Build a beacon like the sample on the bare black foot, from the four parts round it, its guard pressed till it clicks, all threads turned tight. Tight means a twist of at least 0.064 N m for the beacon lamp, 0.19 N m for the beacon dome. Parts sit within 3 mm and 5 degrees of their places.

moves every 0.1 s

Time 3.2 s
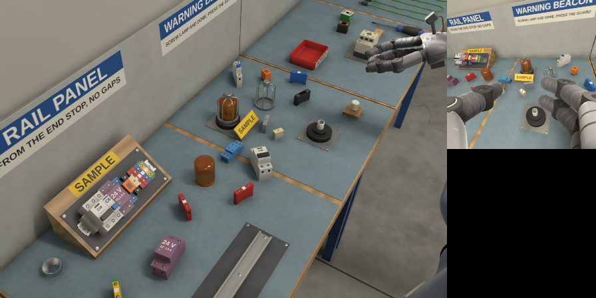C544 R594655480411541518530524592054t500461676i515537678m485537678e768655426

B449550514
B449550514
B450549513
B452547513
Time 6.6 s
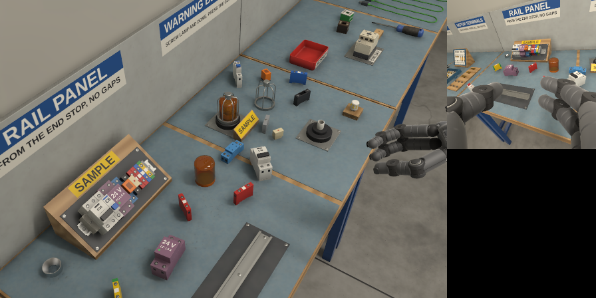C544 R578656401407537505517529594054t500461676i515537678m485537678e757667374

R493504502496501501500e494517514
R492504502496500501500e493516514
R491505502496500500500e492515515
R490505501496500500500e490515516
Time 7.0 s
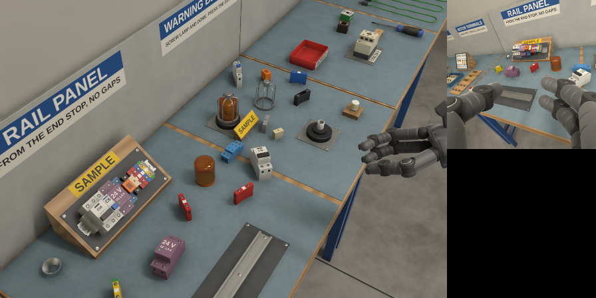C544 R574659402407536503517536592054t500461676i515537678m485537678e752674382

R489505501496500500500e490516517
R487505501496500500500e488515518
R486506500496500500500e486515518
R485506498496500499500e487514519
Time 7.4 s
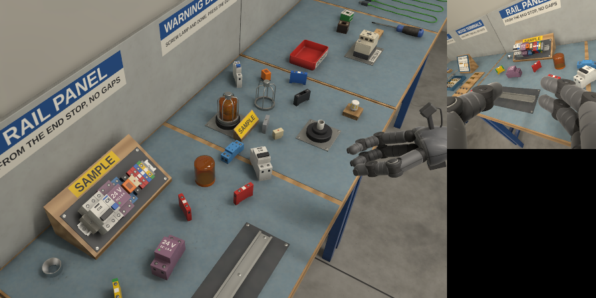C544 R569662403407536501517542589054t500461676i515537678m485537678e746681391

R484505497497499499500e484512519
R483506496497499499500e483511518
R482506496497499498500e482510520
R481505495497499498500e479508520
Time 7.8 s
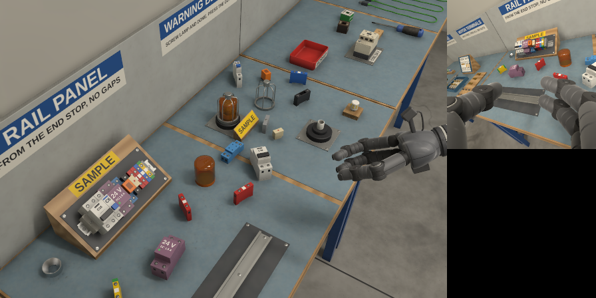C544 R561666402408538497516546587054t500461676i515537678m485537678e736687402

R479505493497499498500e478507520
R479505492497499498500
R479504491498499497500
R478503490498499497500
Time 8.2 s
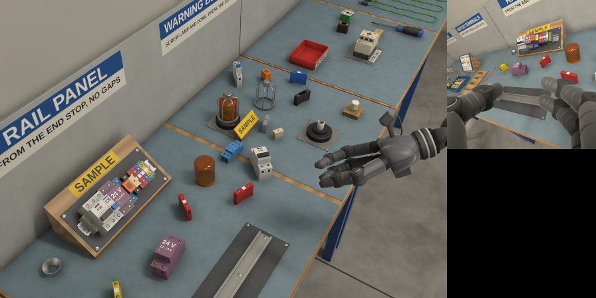C544 R552668400409541494516549586054t500461676i515537678m485537678e723689412

R477503489499499497500e472501518
R477504488499499496500e472496517
R476502487499499496500e470494517
R475502486500499496500e468492516
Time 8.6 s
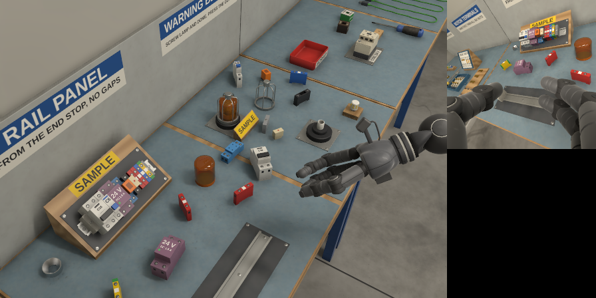C544 R542670395411546491517550585054t500461676i515537678m485537678e708688422

R474502485500499496500e467492516
R471500485500498497500e465491515
R469500485500498497500e466489514
R469499484501499498500e466488512
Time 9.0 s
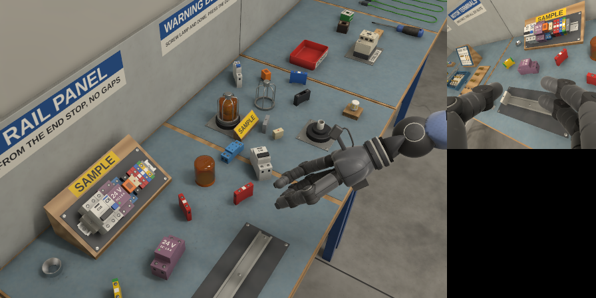C544 R529671390414550489518549585054t500461676i515537678m485537678e691683429

R469500483501499498500e465487510
R468500482501499498500e465486509
R467500482501499498500e463484507
R469500481502499497500e464482506
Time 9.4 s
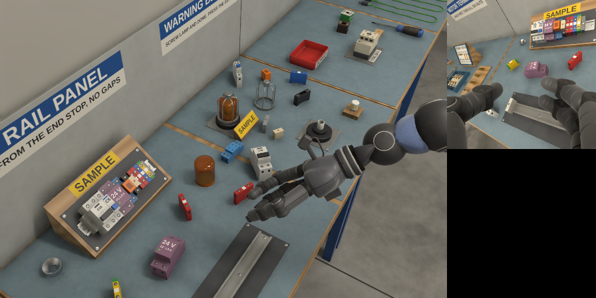C544 R515672383416553488518547586054t500461676i515537678m485537678e673676434

R470500480503500497500e465481505
R471500480503500497500e464479502
R471501480503500497500e467479501
R472501480503500498500e467478498
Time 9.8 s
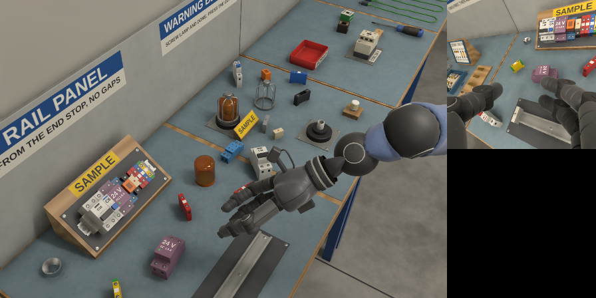C544 R502673375419558490520543588054t500461676i515537678m485537678e656665435

R473501480504500498500e468478497
R474501480505500497500e468476496
R475501481505501497500e468475494
R477502481505501498500e470476492
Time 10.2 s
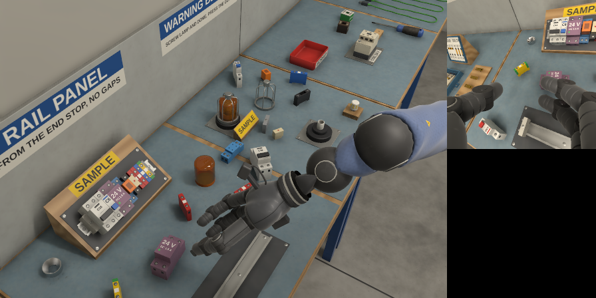C544 R490674367422562494522536591054t500461676i515537678m485537678e640653433

R478502482505501498500e471477491
R479502483506501498500e471475489
R480502483506501498500e472475487
R481502484506502498500e474475487
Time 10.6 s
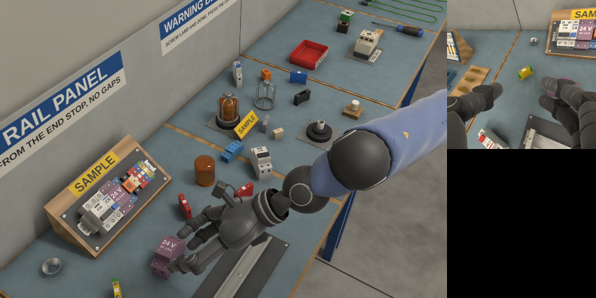C544 R481676360424565500524528593054t500461676i515537678m485537678e627641428

R482502486506502498500e475476486
R483501486507502498500e476476485
R484501487507502499500e478477484
R485501489507502499500e479478484
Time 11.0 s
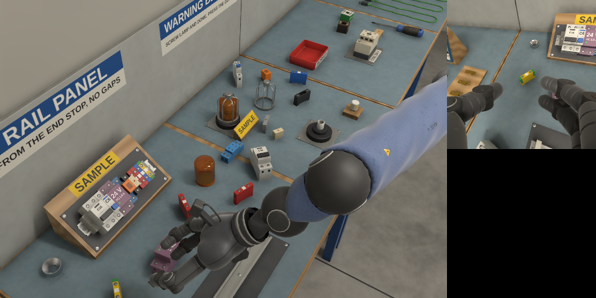C544 R474677356425566508527519594054t500461676i515537678m485537678e615630420

R486501490507502499500e481478483
R486501490507502499500e481479482
R487500491506502499500e482480482
R489499492506502499500e484481483
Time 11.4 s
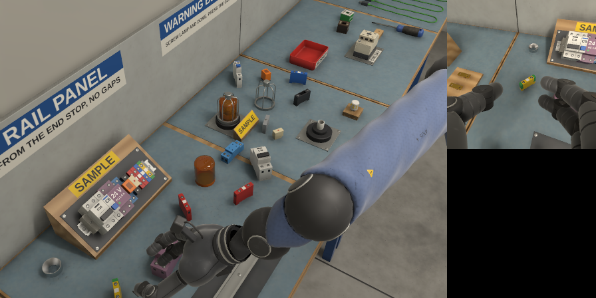C544 R467678352427566517530509595054t500461676i515537678m485537678e607619412

R490500493507502500500e485482483
R490499494507502500500e486483483
R491499495506502500500e487484483
R491498495506502500500e488485483
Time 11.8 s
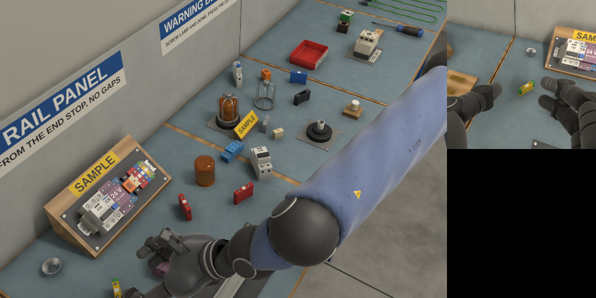C544 R463678350428565525533500595054t500461676i515537678m485537678e600611403

R492499496506502500500e489487484
R493499496505502500500e490488485
R494497496505501500500e491488486
R494497497505501500500e492490487
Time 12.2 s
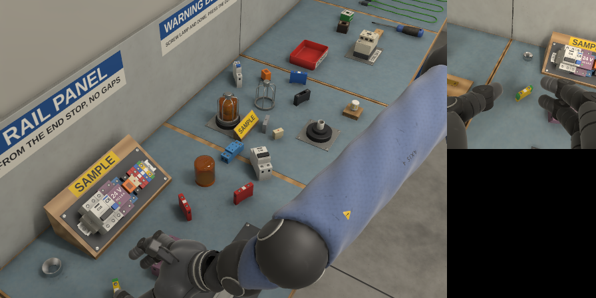C544 R459677349429562532535492593054t500461676i515537678m485537678e595604396

R495498497504501500500e492492488
R495498497504502500500e493492488
R496497498504501501500e494493489
R497498498504501501500e495494492
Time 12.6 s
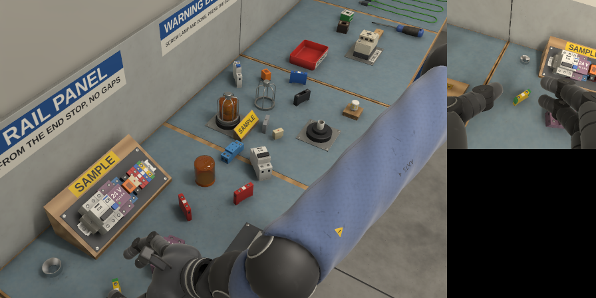C544 R457677349429560537537486592054t500461676i515537678m485537678e592600389

R498497499503501500500
R497498498502501500500
R498498498502501500500e497497495
R499498498e499497495
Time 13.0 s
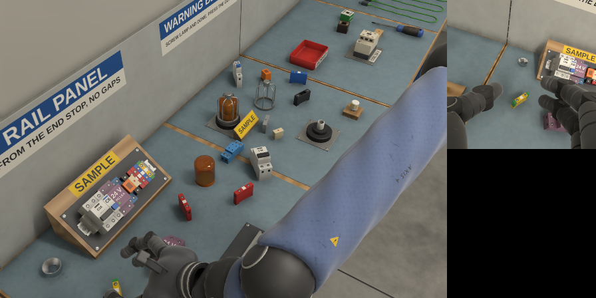C544 R456676349429558540538483591054t500461676i515537678m485537678e590598386

R499498498501500500500
hold
hold
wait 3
R501499498
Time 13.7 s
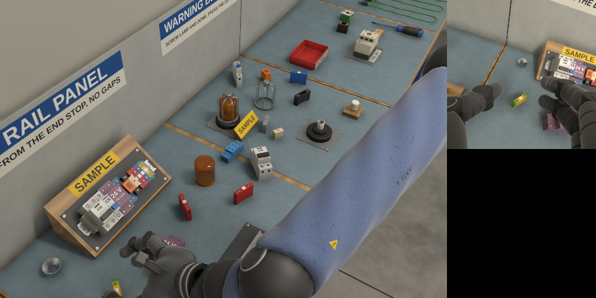C544 R455676349429558541538483591054t500461676i515537678m485537678e590597385

hold
R501498498
hold
hold
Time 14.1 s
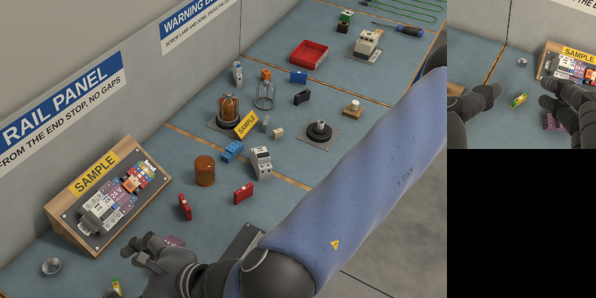C544 R456676349429558541538483591054t500461676i515537678m485537678e591597385

hold
R491503504500502500500
R480507510500505500500
R468511516500507499500
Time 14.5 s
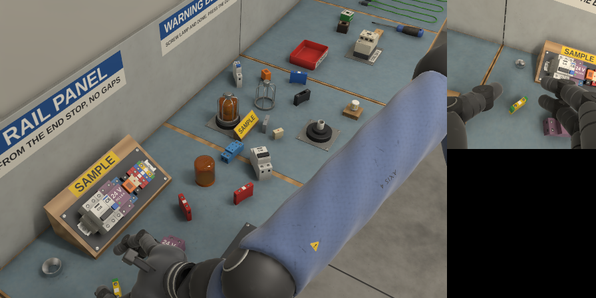C544 R450678352432558544543483589054t500461676i515537678m485537678e586598384

R462513520500509499500e464511487
R458515522500510499500e461512485
R457515522500510499500e459515484
R457515523501510500500e458518483
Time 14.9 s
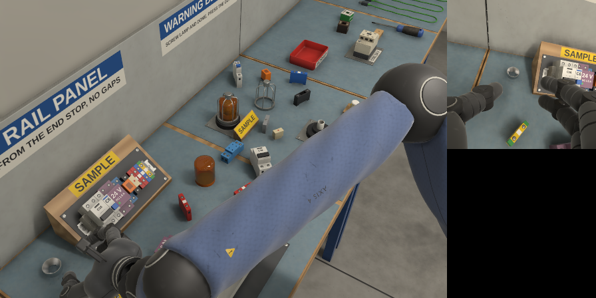C544 R431685363440560553555483582054t500461676i515537678m485537678e570603377

R457515523501510501500e458521482
R457515523501510501500e458523481
R458517523502510501500
R459521522502510501500
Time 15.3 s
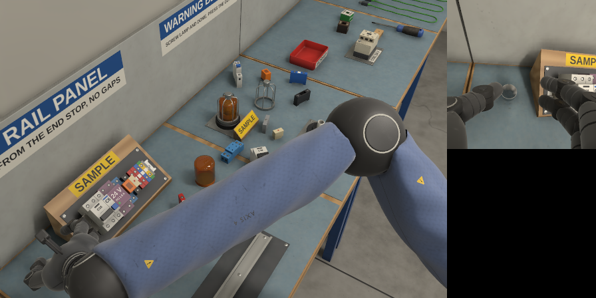C544 R415692372448560561565482574054t500461676i515537678m485537678e552612369

R462526519502509502500
R472528514502508502500
R482528509502507502500
R491525504502505502500
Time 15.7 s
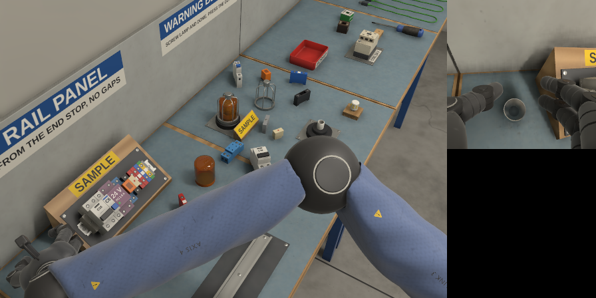C544 R402706380456558568575482564054t500461676i515537678m485537678e537625361

R496521501502503501500
R499511499501502501500
hold
hold
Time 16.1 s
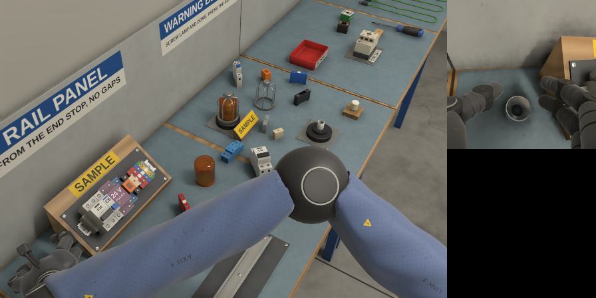C544 R401710380457557570577483562054t500461676i515537678m485537678e533629359

hold
R500499499
hold
hold
R500499499
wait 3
R501499498
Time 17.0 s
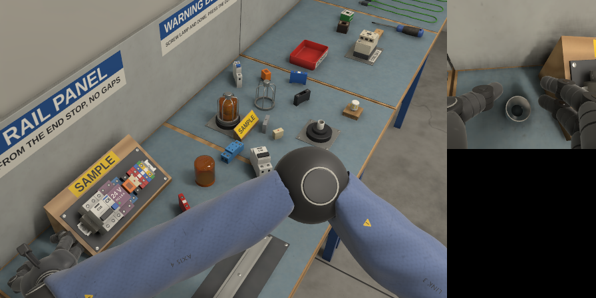C544 R401710380457557570577483562054t500461676i515537678m485537678e533629359

R503500497
R504501496
R504502496
R504502496
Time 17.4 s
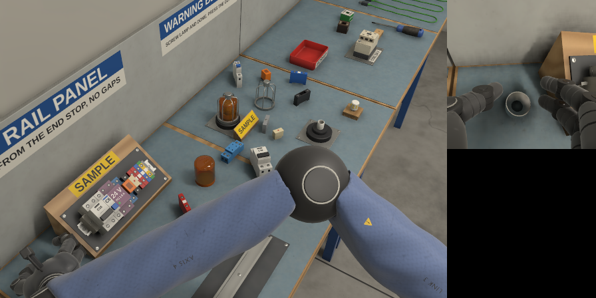C544 R403711379457557570577483562054t500461676i515537678m485537678e533629360

R504502495
R503502496
R501503498
R500504499
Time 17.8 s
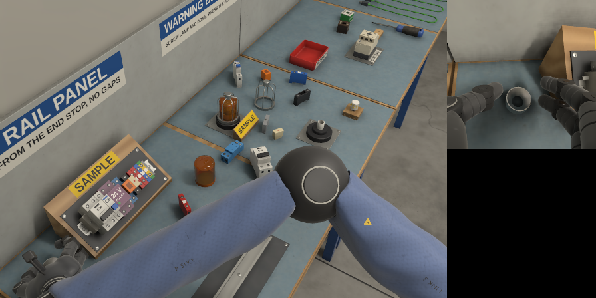C544 R403713378457557570577483562054t500461676i515537678m485537678e533629360

R500504498
R501503498
R501503499
R501504499
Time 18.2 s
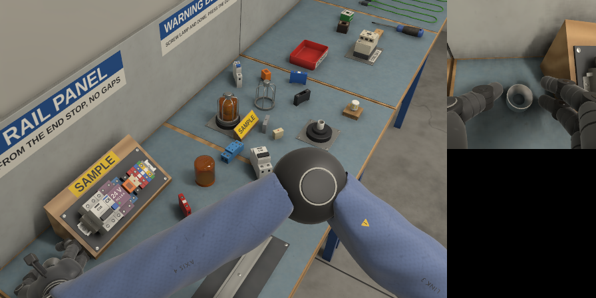C544 R403715378457557570577483562054t500461676i515537678m485537678e533630360

R500504499
R500503499
R500503499
R500503499
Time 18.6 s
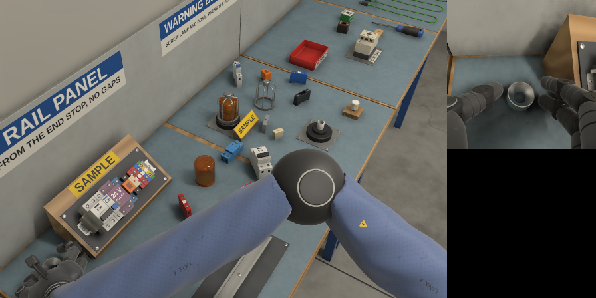C544 R403717378457557570577483562053t500461676i515537678m485537678e532631361

R500498499
R501498499
hold
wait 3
Rt500502500i500497500m500497500
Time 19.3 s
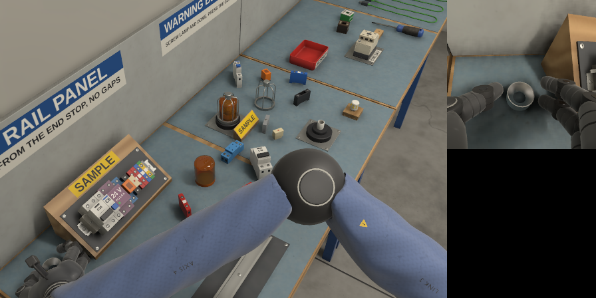C544 R403717378457557570577483562053t500461676i515537678m485537678e532631361

Rt500510500i500489500m500489500
Rt500511500i500488500m500488500
Rt500501500i500499500m500499500
Rt500503499i500497499m500497499
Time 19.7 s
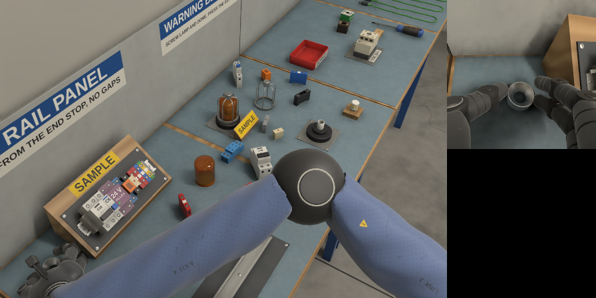C544 R403717378457557570577483562039t500468676i515529678m485530678e532631361

Rt500507498i500496498m500495498
Rt500510498i500492498m500492498
hold
Rm500492499
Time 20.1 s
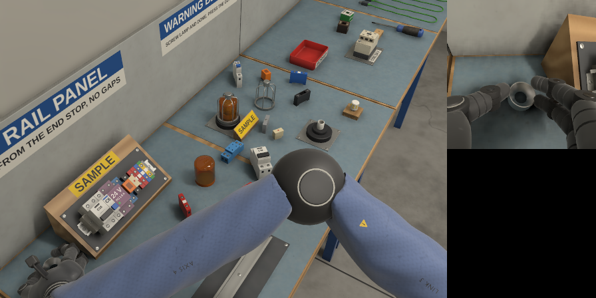C544 R403717378457557570577483562031t500472676i515522676m485529678e532631361

Rm500490498
Ri500499500
Ri500499500
hold
R500498498
R500489498
R501478497
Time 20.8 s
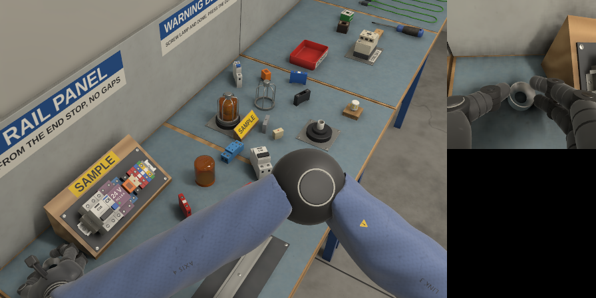C544 R403715378457557570577482562030t500472676i515521676m485529678e533630360

R503464494e507476485
R506455491e511467480
R512449489500499500500e517468490
R518450492500497500500
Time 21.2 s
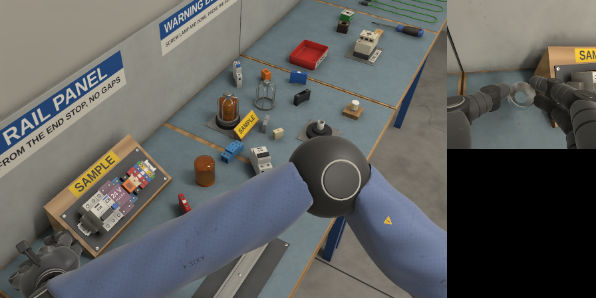C544 R406698375456557570576483562030t500472676i515521676m485529678e539617355

R529456497500494500500
R539464501500491500500
R547472504499489500500
R551478505499488499500
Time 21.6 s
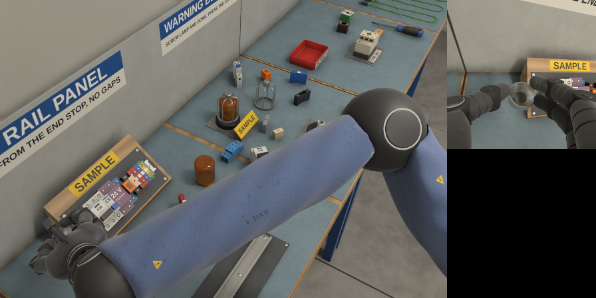C544 R422682375448556564568483571030t500472676i515521676m485529678e559604367

R552482506500487499500
R550483506500488500500
R541487505499490500500e554495534
R530490503499492499500
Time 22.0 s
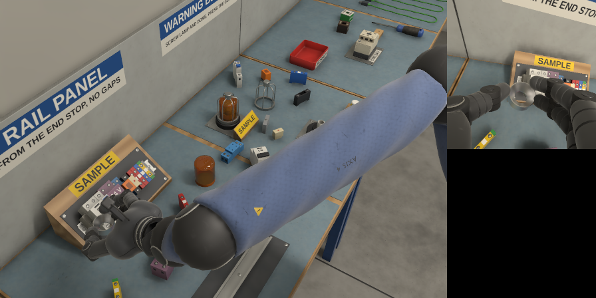C544 R441676378438556555556483581030t500472676i515521676m485529678e586598384

R517494500
hold
hold
R500499499500500500500
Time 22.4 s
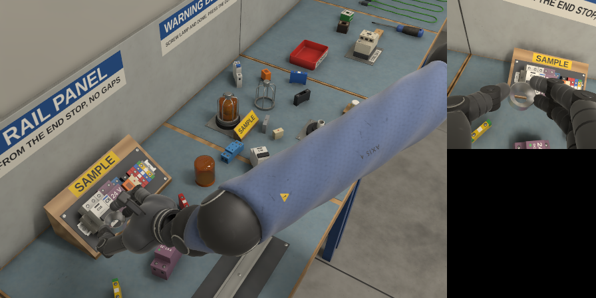C544 R447674378436557551551483584030t500472676i515521676m485529678e591598387

hold
B502496497
B507488492
B513479485
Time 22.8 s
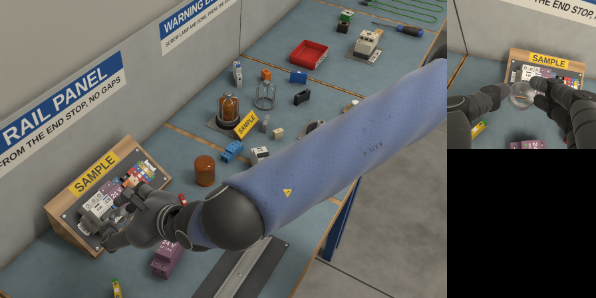C544 R448674380436557552552482584030t500472676i515521676m485529678e594598390

B519470477
B523462471
R501498500500499500500 B527455467
B530449462
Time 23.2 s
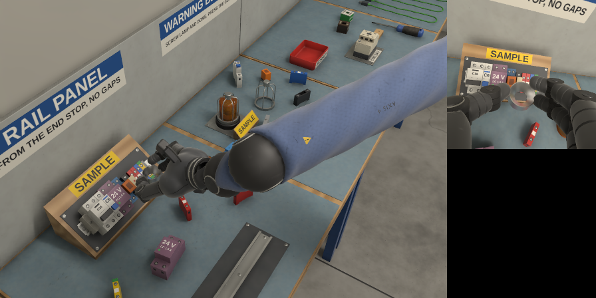C544 R464674415441557557559482579030t500472676i515521676m485529678e609598410

B532445459
B533443458
B532444458
R499498496 B532445459
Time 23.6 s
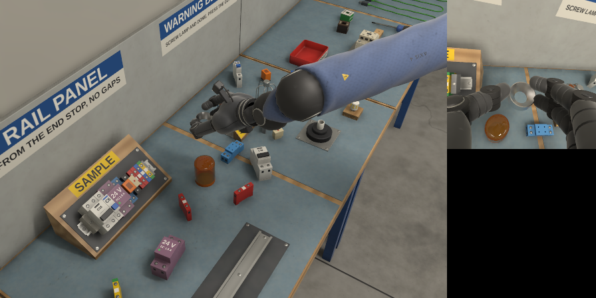C544 R492674461448557564568483571030t500472676i515521676m485529678e636598438

B530449462
B527454466
Ri500499500m500489497 B523461470
B519468476
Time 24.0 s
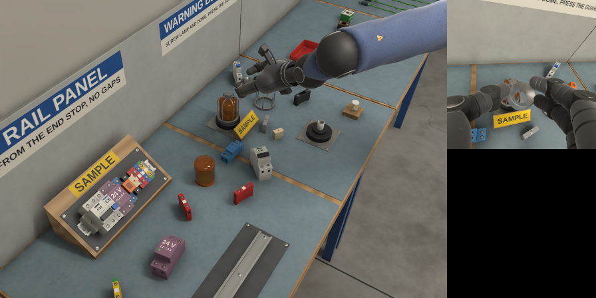C544 R520674496455557569575483564030t500472676i515521676m485529678e660598458

B514477483
B508486490
hold
hold
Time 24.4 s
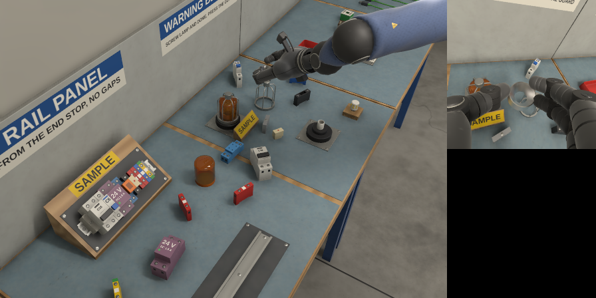C544 R530674507457557570577483561030t500472676i515520676m485529678e668598464

hold
hold
hold
hold
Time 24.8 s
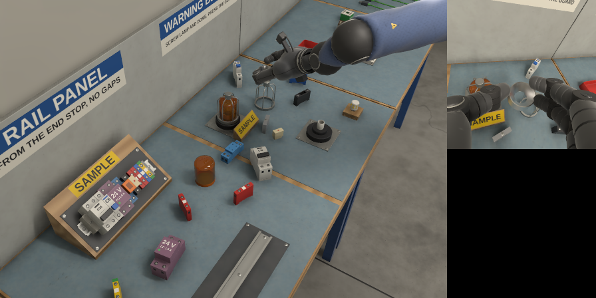C544 R530674507458557570577483561030t500472676i515520676m485529678e669598464

hold
R509503494500499500500
R520508490500498500500
R532512486500496500500
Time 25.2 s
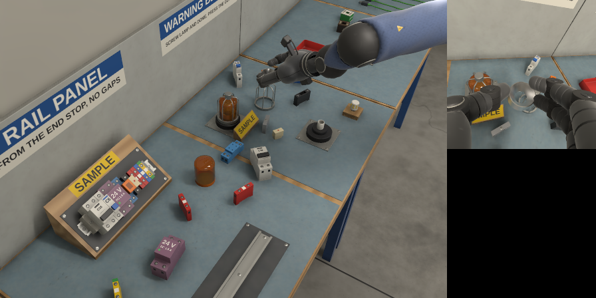C544 R534676505457557570577483562030t500472676i515520676m485529678e673599465

R539516483500495500500
R542518481500495500500e545510509
R542519480500495500500e546511507
R543520480499495499500e548514508
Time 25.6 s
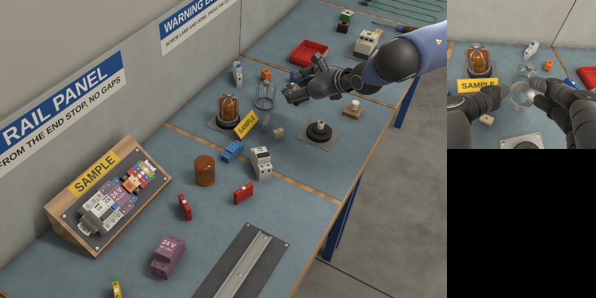C544 R552684498451556567572482568030t500472676i515520676m485529678e692602468

R541521481499495499500e546518509
R535524484500495500500e539520510
R526526487500496500500e530520511
R515524492499497499500e517518511
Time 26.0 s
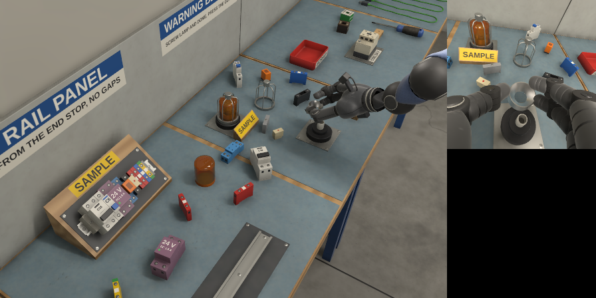C544 R567695491446556563566482573030t500472676i515520676m485529678e708609472

R506520496499498499500e507515509
R501511498
hold
hold
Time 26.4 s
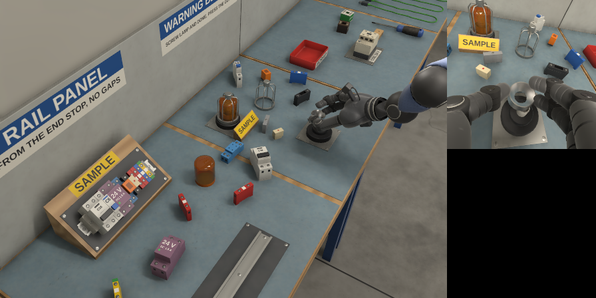C544 R569701490445557561565483574030t500472676i515520676m485529678e709612474

hold
R500499499
R503500499
R510500500
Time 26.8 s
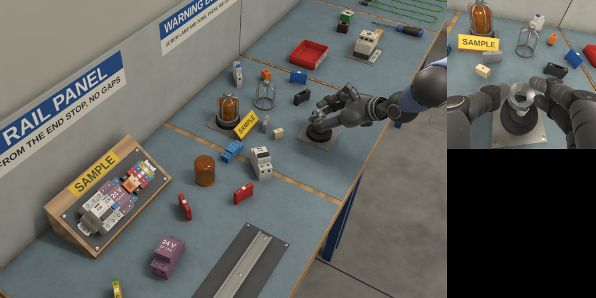C544 R570701490446557561565483574030t500472676i515520676m485529678e710612474

R511500500
R507499500
R501499499
hold
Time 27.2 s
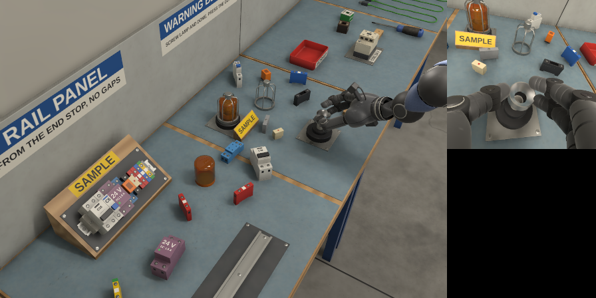C544 R573701491445557561565483574030t500472676i515520676m485529678e714614474

R499499498
R500500498
R501502499
R502504499
